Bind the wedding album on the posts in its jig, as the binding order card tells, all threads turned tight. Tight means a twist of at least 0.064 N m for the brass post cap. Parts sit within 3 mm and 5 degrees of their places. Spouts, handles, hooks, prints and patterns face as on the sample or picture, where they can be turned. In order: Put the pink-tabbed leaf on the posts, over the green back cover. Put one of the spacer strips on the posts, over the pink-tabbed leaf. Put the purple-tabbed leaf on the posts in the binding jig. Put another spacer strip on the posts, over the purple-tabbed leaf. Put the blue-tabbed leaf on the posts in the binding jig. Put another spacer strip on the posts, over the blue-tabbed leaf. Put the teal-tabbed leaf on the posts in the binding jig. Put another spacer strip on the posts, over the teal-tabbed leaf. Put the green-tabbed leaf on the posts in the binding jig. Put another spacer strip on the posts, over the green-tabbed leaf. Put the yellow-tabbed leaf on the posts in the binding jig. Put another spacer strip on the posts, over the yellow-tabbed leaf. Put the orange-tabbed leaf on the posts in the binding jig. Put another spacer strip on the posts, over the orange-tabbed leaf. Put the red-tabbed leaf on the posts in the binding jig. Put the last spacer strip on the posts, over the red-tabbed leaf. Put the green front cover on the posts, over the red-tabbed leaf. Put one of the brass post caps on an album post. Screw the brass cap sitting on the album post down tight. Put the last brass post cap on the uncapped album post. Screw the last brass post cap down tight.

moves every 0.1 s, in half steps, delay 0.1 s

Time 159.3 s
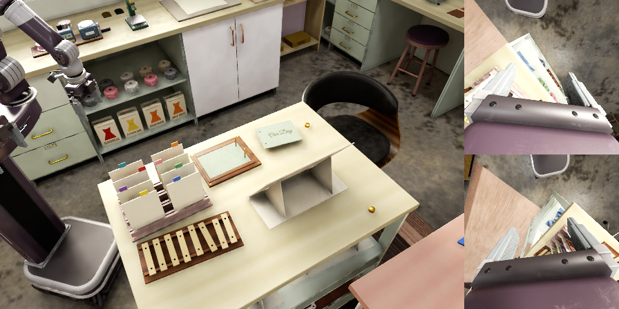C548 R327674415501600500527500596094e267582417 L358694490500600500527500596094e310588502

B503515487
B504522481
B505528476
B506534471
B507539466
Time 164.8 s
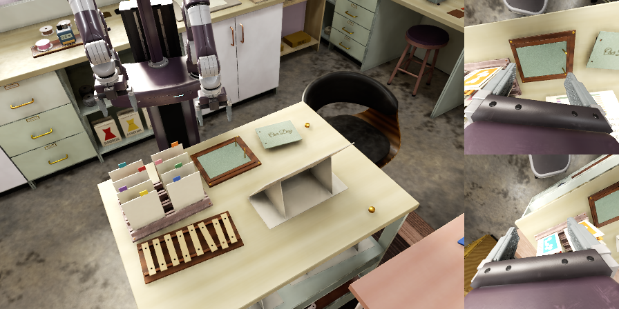C548 R390689480501600499599499517094e367598536 L470709484500600499599500516094e462603532

hold
R510502487496496500460 L508504506501506498460
R519506473489490500460 L516508509500514496460
R522506466482482501460 L520510509500524496460
R523504464478476501473 L520508509501532494476
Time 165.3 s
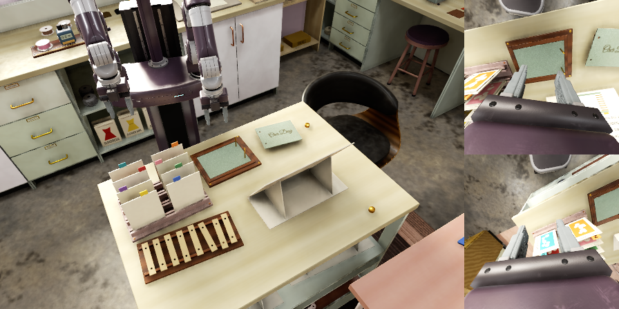C548 R393690475501600493597501523054e368598533 L473711485502600500600498506039e462604532

R519500467474474499500 L520506509501536492500
R516498468472472499500 L518506508500538489500
R516496470471472500500 L518506508500538489500
R515498472471472500500 L516504509500538491500
R514496473470472500500 L516504507500538491500
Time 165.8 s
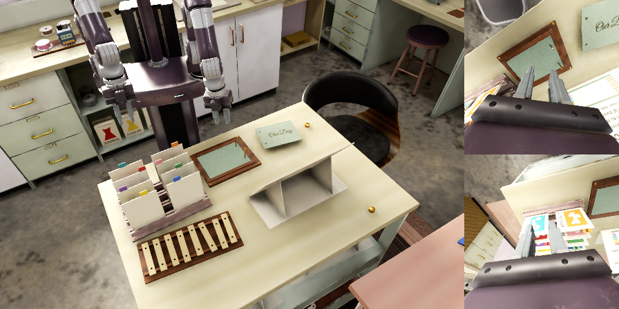C548 R397690467504596472590509543028e368598534 L478712486509600499597491476030e463604532

R516496474470470500500 L516504507500538489500
R515494476471470500500 L515504507500538489500
R514494473471470500500 L515504507501538492500
R515496476474470499500 L515504507501538492500
R516496474474470499500 L515504505500538489500
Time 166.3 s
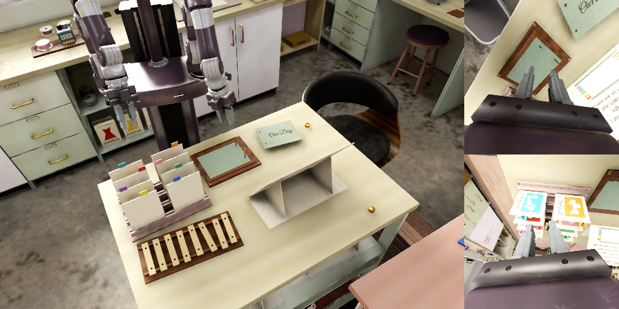C548 R402689459515585449574524563028e367599537 L482714488516599494579484441030e463604534

R518496475476470500500 L515504505500540489500
R520496476478466501500 L515506507502540490500
R520496476480464500500 L515504505501538492500
R520498474483464499500 L515504505500538491500
R525500474487462501500 L515504505500538491500
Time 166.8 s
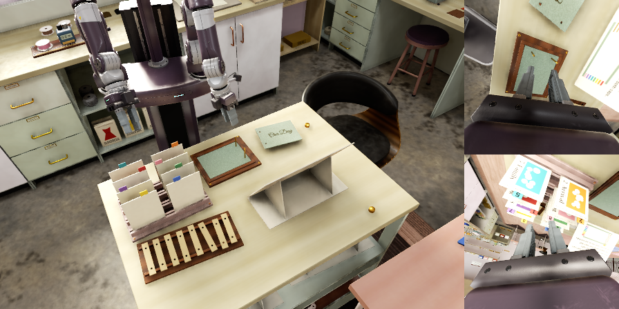C548 R407689453530575441554538575028e368598534 L486715489521597489555479419030e463604534

R526502476490462502500 L514504504502538490500
R525502478495460502500 L513504506502538490500
R524502480500460504500 L513504506500538489500
R525506483504460506500 L513504506500538491500
R525506483508462506500 L513504506501538492500
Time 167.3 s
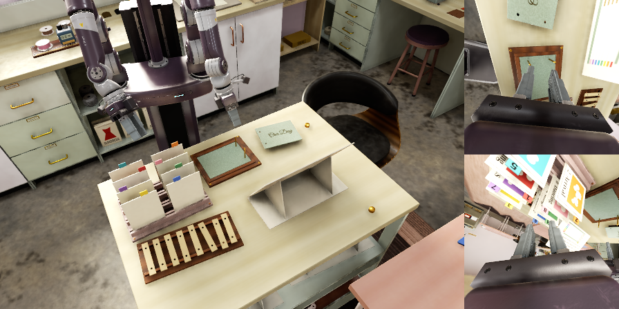C548 R414690446548573451524542587028e370599523 L490717490524595481522476405030e464604536

R524508485512464508500 L514504504502538490500
R524510486516464509500 L514504504502538490500
R520510489517466510500 L511504505501538492500
R517510490518466513500 L510504507501538492500
R517512490517468512500 L511504505500538489500
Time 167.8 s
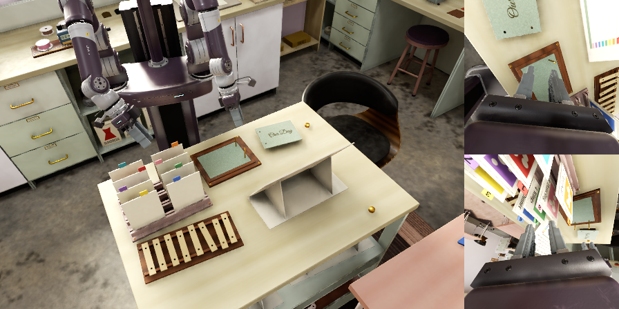C548 R420693442553582479492530595028e373604510 L493719490523594474486477404030e466605537

R517512490517470510500 L513506506500538489500
R517514492518472508500 L513504506501538492500
R517518492516472509500 L510504507501538492500
R517524492514472508500 L509504504502538490500
R514528493514476508500 L509504504502538490500
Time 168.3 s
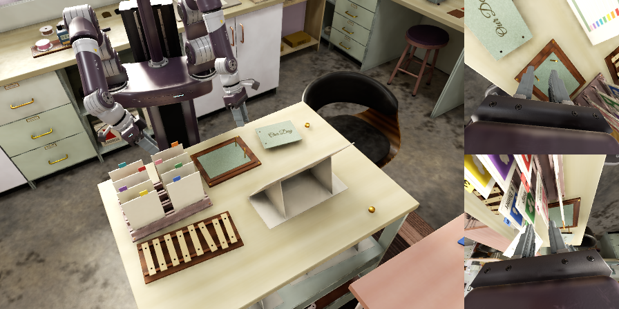C548 R425698439546588508462511592028e379616493 L496721491521592467449481416030e467608541

R508534497511484505500 L510504507502538490500
R503536499505490502500 L510506507501538492500
R500522500 L508506506501538492500
R499508502 L508506506501536492500
L508504506502536490500
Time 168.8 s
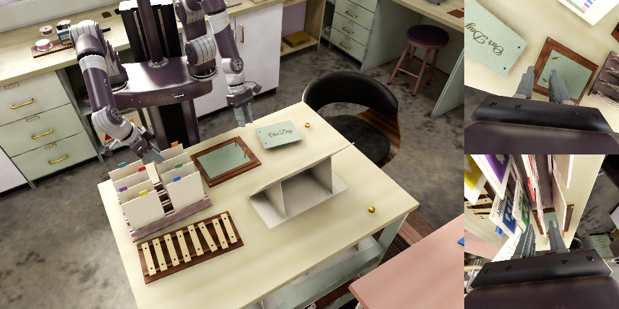C548 R426705438542589517453505588028e382622487 L499723492515591462422487439030e469610542

L508504506502534490500
L506506507501534492500
L506508505501534492500e516506494
L506508505501532492500e519504491
R499498502 L506508505503530493500e520502489
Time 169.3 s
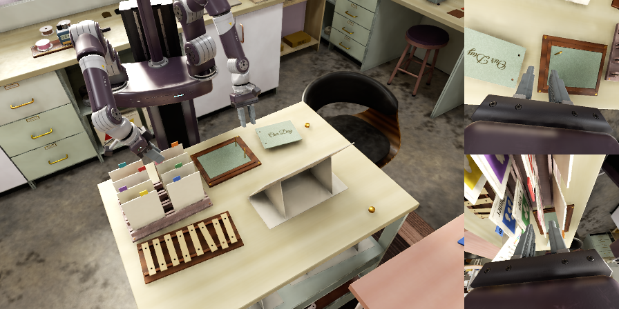C548 R426705438543589517453506588028e382622487 L501725493510591459406495466030e472612542

Re501500498 L506508505502528495500e519504491
L506510505501528494500e520506489
L504514506501522494500
L502516505502514496500
L500510504
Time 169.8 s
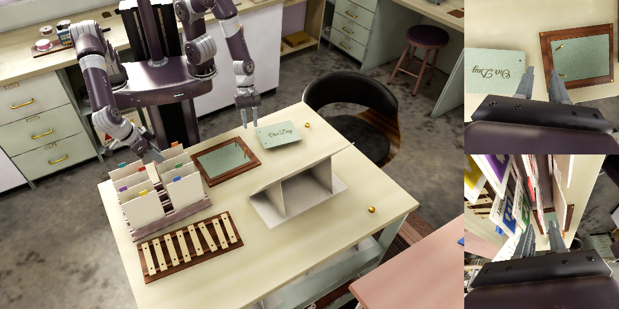C548 R427705438542589517454506588028e382621486 L502728494506591459401500485030e476614540

L498502504500502500500
L497498501
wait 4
R497496503 L498496504
hold
hold
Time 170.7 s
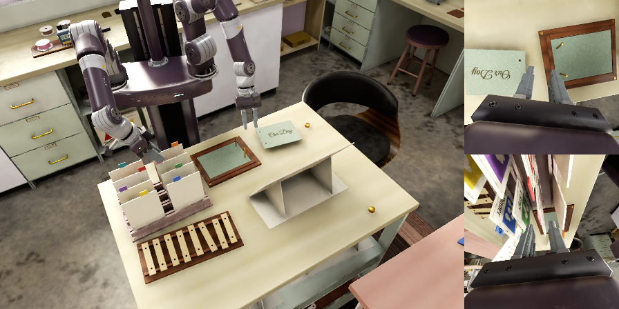C548 R426704438542589517454506588028e382621487 L503729494505591459401500487030e477615540

hold
R501516503
R504536502
R504550502
R500552500
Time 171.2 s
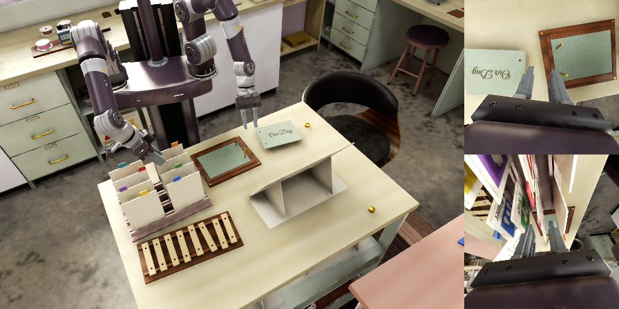C548 R427709438542589517453505588028e383623485 L503728494505591459401500487030e477614540

R500548500
R500538500
R499522502
hold
hold
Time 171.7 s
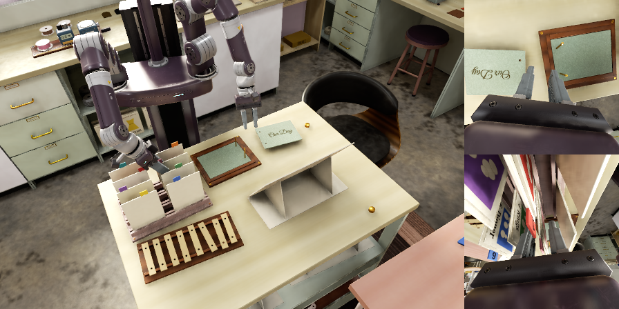C548 R427719438542589517453505588028e384628481 L503729494505591459401500487030e477614540

hold
R497498501500500500472
hold
hold
hold
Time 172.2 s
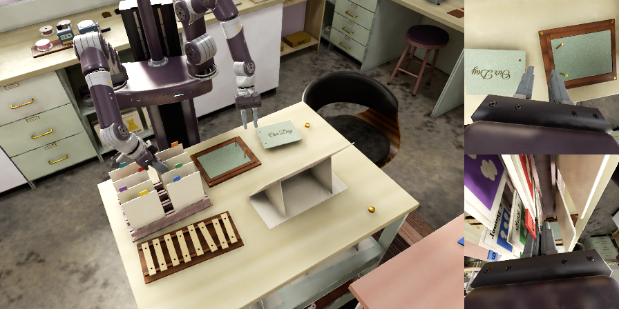C548 R427719438542589517454505588007e384628481 L503729494505591459401500487030e477614540

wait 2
R499478502
R498454504
R498426505505504498500
R495410506511508496500
R496398505518512493500
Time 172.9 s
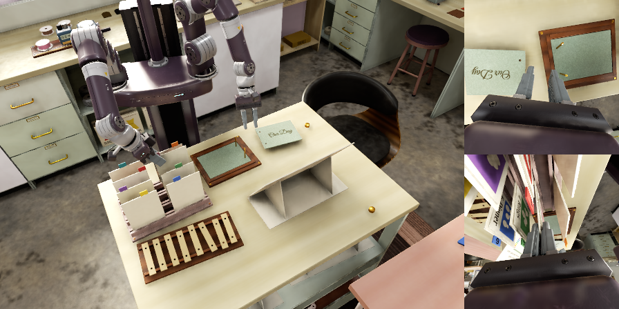C548 R427709439543588518455504589007e383624484 L503729494505591459401500487030e477614540

R498400505526518490500
R498404504531520490500
R498406504534522489500
R498412504532522488500
R499416506532522488500
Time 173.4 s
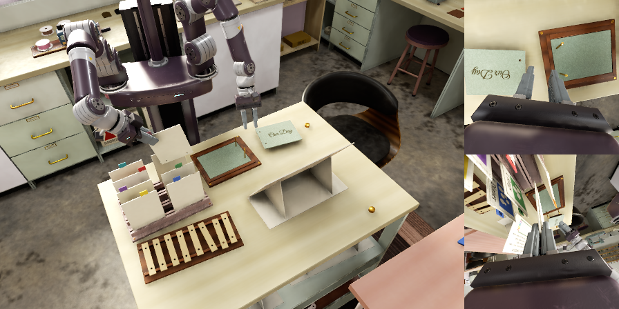C548 R427684439554578530470485594007e378621486 L503729494505591459401500487030e477614540

R503434512532522488500
R507454518532522488500
R510478526531522490500
R512494532531522490500
R514508537531522490500
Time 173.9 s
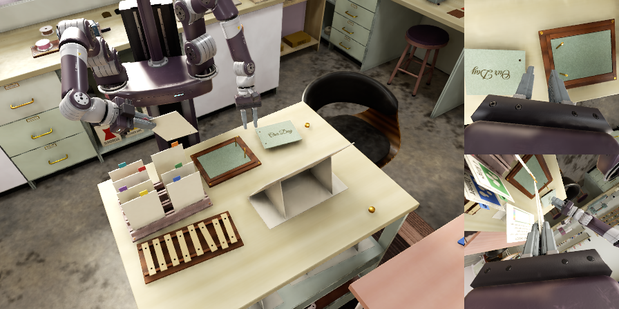C548 R429672444568563537486461591007e375619487 L502729494505591459401500487030e477614540

R516516538529522489500
R517526540528522491500
R518532543528524491500
R519538546530524492500
R519542546530522492500
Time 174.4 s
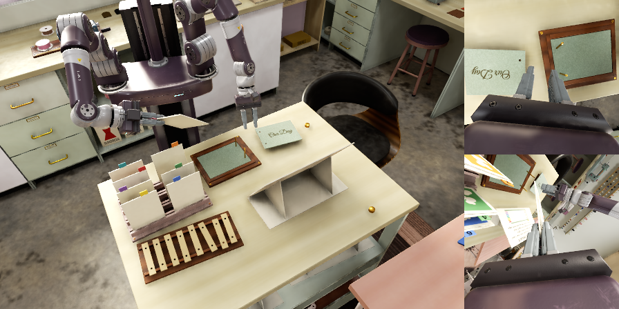C548 R434678453581546536500439579007e374616490 L502729494505591459401500487030e477614540

R521546547528522491500
R522548545528522491500
R520550544530522492500
R520550544530522492500
R521550542528522491500
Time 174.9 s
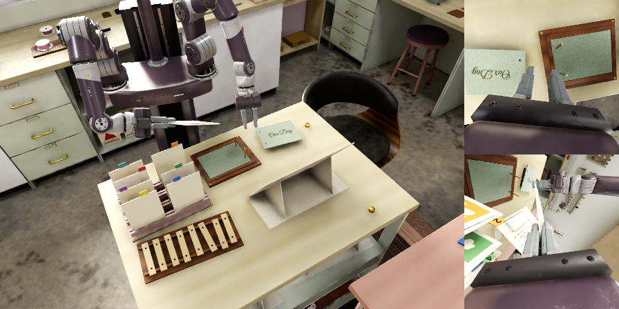C548 R440691464591530528508419559007e376618488 L503729494505591459401500487030e477614540

R521552540528522491500
R521554536530522492500
R520556533530522492500
R522560525530522492500
R523562517531520490500
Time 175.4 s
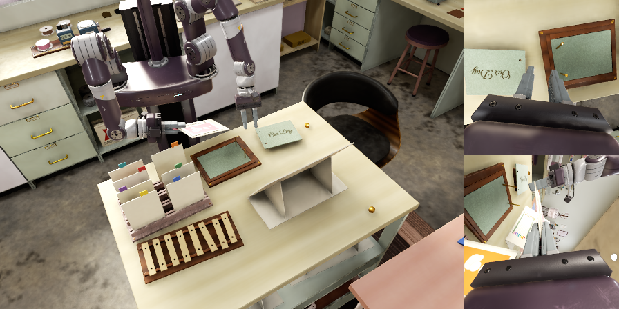C548 R446706473598516515510406533007e382629482 L503729494505591459401500487030e477614540

R526566505531518490500
R528568497530516492500
R530570496528514491500
R529566500523512493500
R525552507513508495500
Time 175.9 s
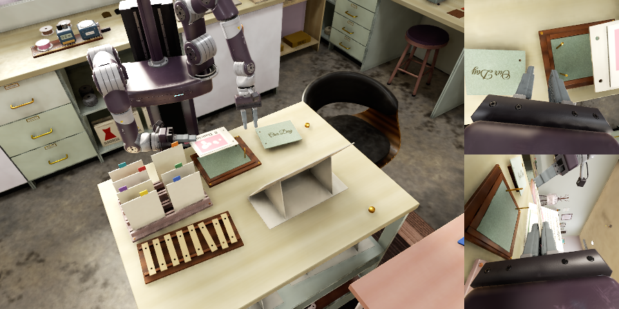C548 R453724474600504503504400506007e392651474 L503729494505591459401500487030e477614540

R522538510
R512518508
R503504503500500500500
hold
hold
R520504509
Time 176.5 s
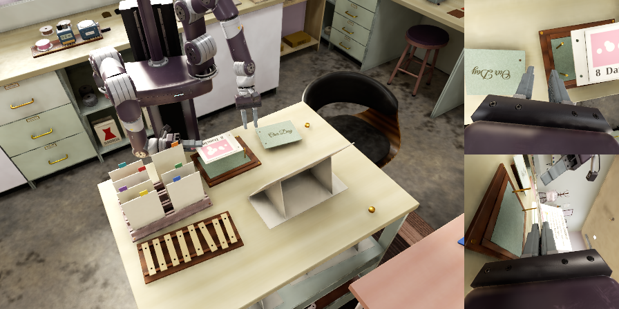C548 R457731475600503501503400501007e398661474 L503729494505591459401500487030e477614540

R539512515499498497500
R534514513
R511512505
R499512502
R495514502
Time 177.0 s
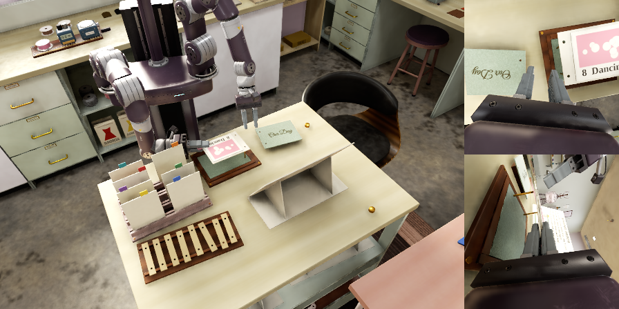C548 R464734477600502502502400502007e404665476 L503729494505591459401500487030e477614540

R497516501
R498516499
R497512501
R496508505
R498506504498500504500
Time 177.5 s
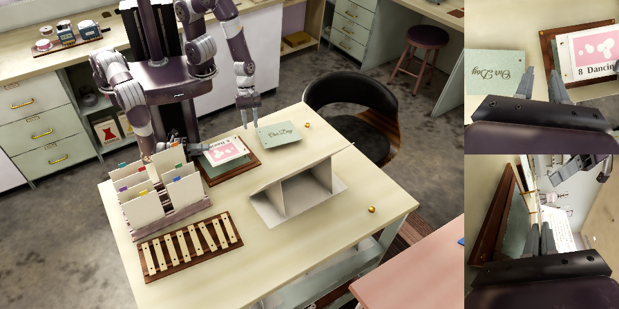C548 R463738476600502502502400502007e404669476 L503729494505591459401500487030e477614540

R501506503498500505500
R501508503492500512500
R501510503490500517500
R501514503488500521500
R501514503490500517500
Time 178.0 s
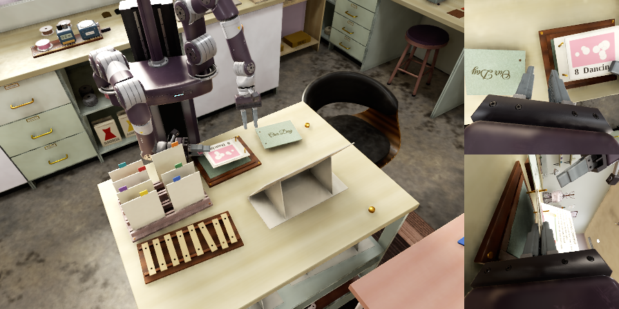C548 R464740477599510501510401506007e404666477 L503729494505591459401500487030e477614540

R499508502495500511500
R499502502498500505500
hold
hold
R497498503501500498535 L493500482498500499497
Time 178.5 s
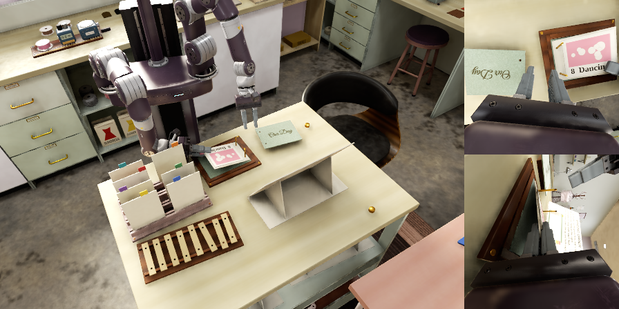C548 R464743477598519501519402511007e405663478 L503729494505591459401500487030e477614540

R495498502 L487502459
R478498501 L484504438
R458498501 L481506419499498497500
R443498501 L479508405498496495500
R438496501 L477506400494496493500
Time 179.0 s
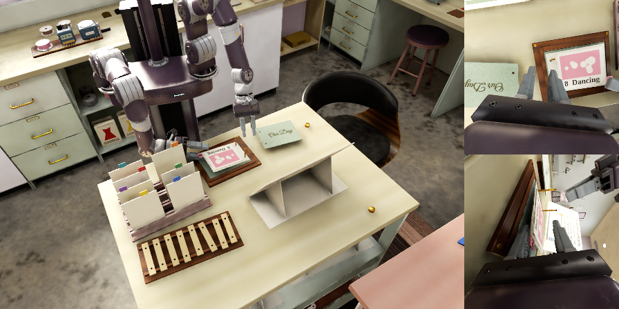C548 R460743477598519501519402510042e402664476 L500730482506591459401501487027e477617533

R443488501496496500500 L480504397493496490500
R448478499488490501500 L483502396492494488500
R456468496483486503500 L486500395492492488500
R463460494479482504500 L486500395491492490500
R467454496475480502500 L483500396492492492500
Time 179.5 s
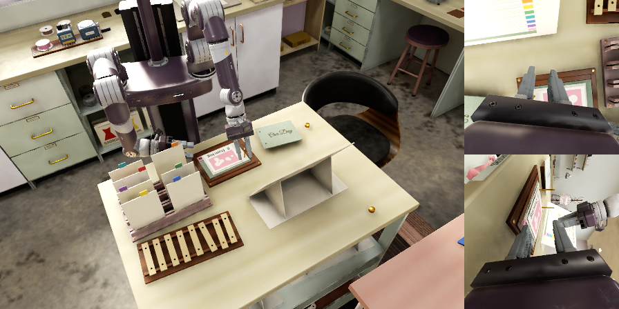C548 R446739476598520504519404518042e389659471 L495732455516588456402509481027e472625518

R468450494474478504500 L478502396495492496500
R468446492472476503500 L476502397496492498500
R467446490471476502500 L473504398498494504500
R467444492470474504500 L469504397499494506500
R467444490469474506500 L468508400500494509500
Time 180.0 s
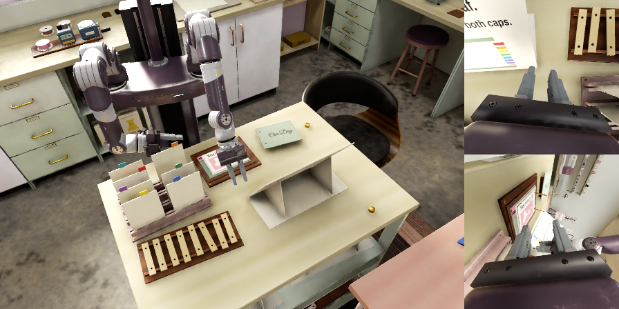C548 R436725474595526518515413546042e377640474 L489734425521587455404510474027e468633494

R468444488469474506500 L468508405500494511500
R470446484469474506500 L468508409501494512500
R470450478469472506500 L471512417501496512500
R474454471469472506500 L475518430500496509500
R475456467468474508500 L483526451499498506500
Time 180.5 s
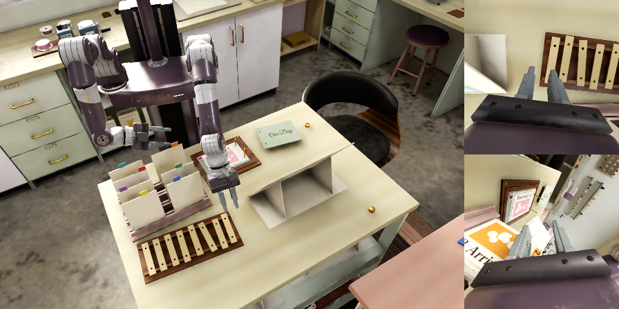C548 R429713470588537529508428569042e373628480 L482737403516590459405503469027e466646484

R477458463468476508500 L490526474498498504500
R479462460470476508500 L498514490
R480466456469476510500 L500504500
R482468452469476510500
R483470449469476510500
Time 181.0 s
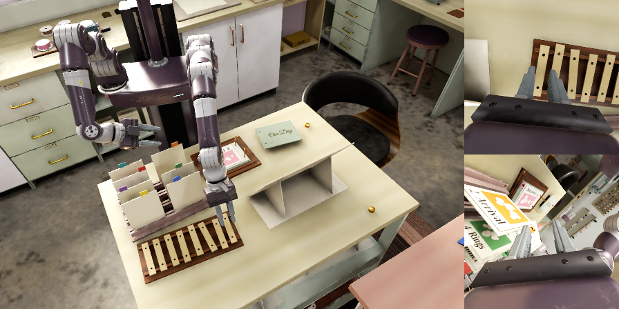C548 R423703460577553535495450586042e371621485 L479742396514590459405500468027e465657480

R486474443468478512500
R487478441468478512500
R487478440468478512500
R489480436468478512500
R489482436470480513500
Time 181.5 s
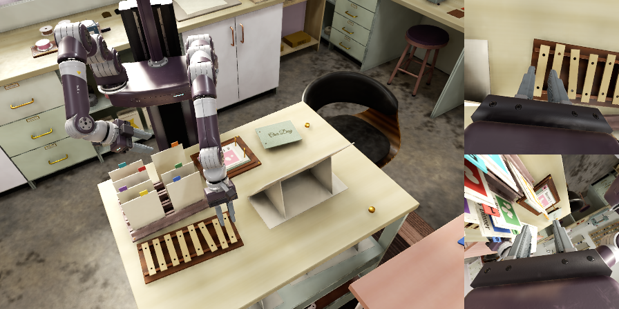C548 R419696445563570533480474594042e372621485 L479742396514590459405500468027e465657480

R489484440471480511500
R490486443472480509500
R492486444474482510500
R492490444474484510500
R493496451476484509500
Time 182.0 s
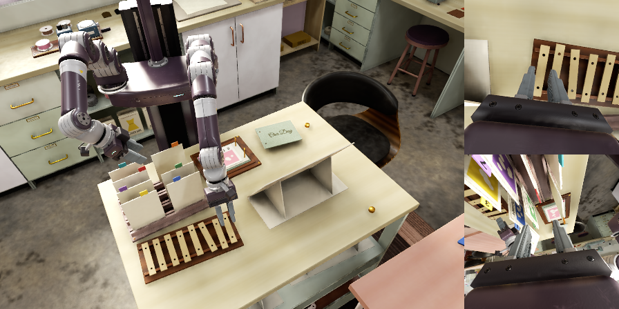C548 R416692427548585522462497593042e375628479 L479742396514590459405500468027e465657481

R494506464482488507500
R496516479489494504500
R497514492495498502500
hold
hold
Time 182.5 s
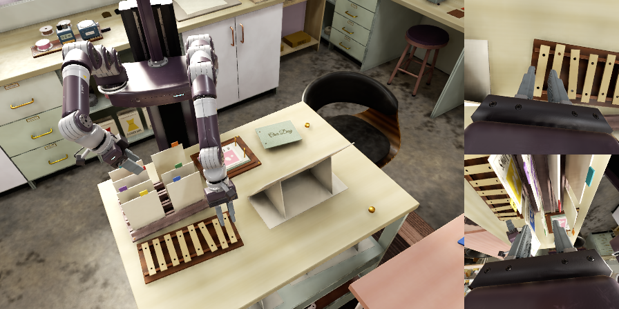C548 R414694419543589516455505589042e376631477 L479742396514590459405500468027e465657481

R501498503
hold
L499498502
hold
hold
R500498504
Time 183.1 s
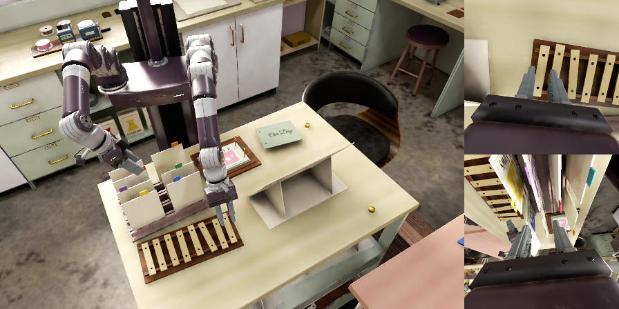C548 R415694420543589516456505589042e376631477 L479742396514590459405500468027e465657481

hold
R500498504
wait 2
L500510504
L502520505498502499500
L503526503
L501524503
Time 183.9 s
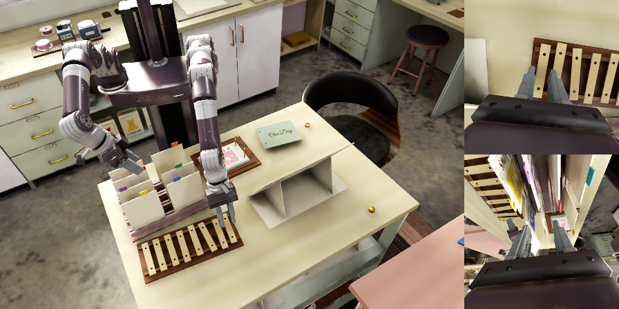C548 R415694420543589516456505589042e376631477 L479745396514590458405500468027e465658480

L498522504
L498520504
L498512504
L501504503
hold
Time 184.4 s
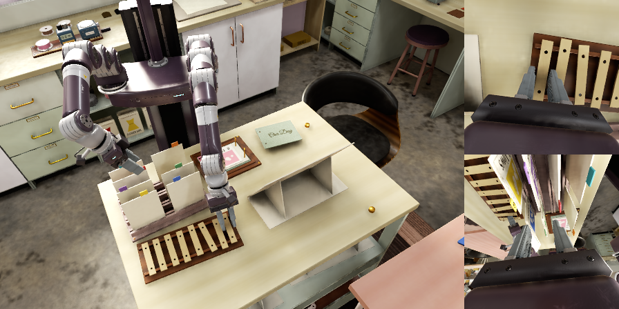C548 R415694420543589516456505589042e376631477 L479750396514590458405500468027e465662479

hold
hold
hold
L498496504
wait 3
L501498503500500500473
hold
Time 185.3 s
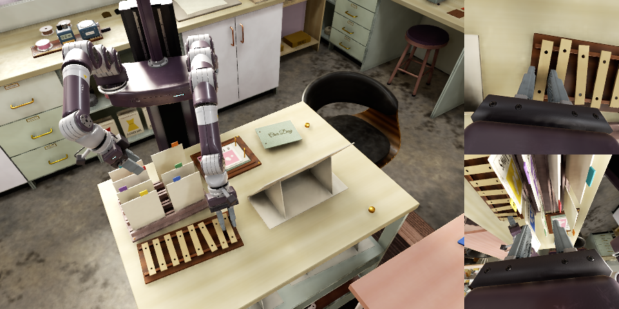C548 R415694420543589516456505589042e376631477 L479750396514590458405500468027e465662480

hold
hold
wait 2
R498498504498500499486 L498478504
L501456507
L506438525
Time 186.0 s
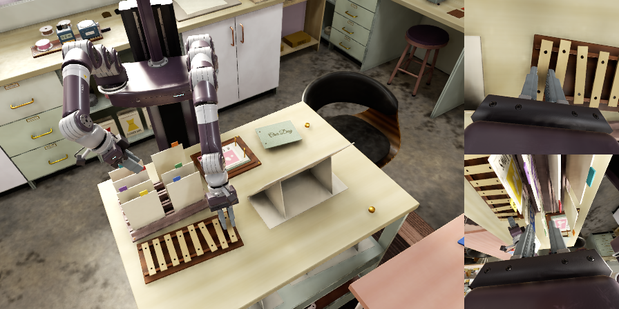C548 R415694420543589516456506589028e376631477 L479747396514589458405500469019e465661480

R500498504 L514430548
L522430569502500501500
L526440584504498500500
L530446594
L529454598503498499500
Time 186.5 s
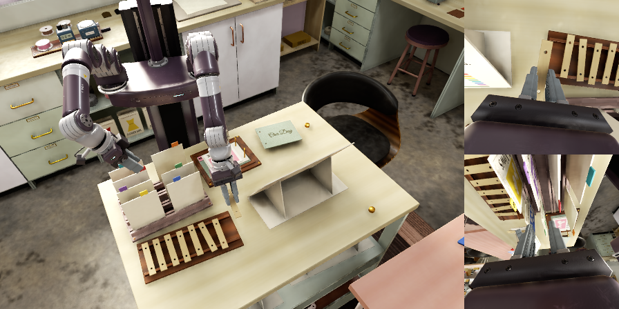C548 R415694420543589516456506589028e376631477 L484731411515590458405500468019e468639488

L529462603502496496500
L530474605500494496500
L540492601500494496500
L552510593502494496500
L563526585502492496500
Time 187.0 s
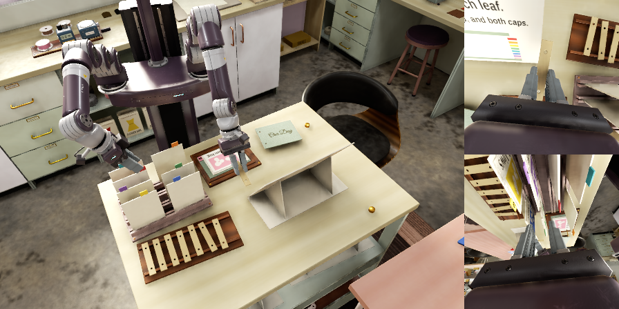C548 R415694420543589516456506589028e376631477 L493725437518589458406503465019e471621503

L566534578501490498500
L562532572503492499500
L555524564503494499500
L543514552
L529506539
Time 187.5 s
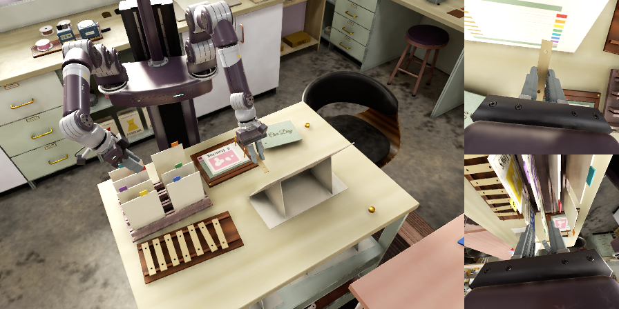C548 R415694420543589515456506589028e376631477 L509733455521589460409504459019e479624512

L513500521501498498500
L503498508
hold
hold
B500499500
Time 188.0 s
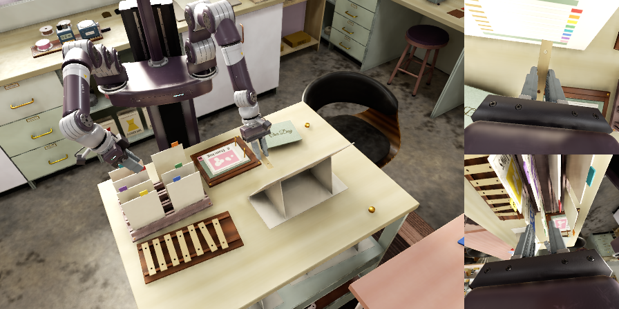C548 R415694420543589515456506589028e376631477 L512733458522589461409505458019e481625515

B503491500
B507476501
L494496499500500500500 B510462502
L486496496 B511456503
B511459502
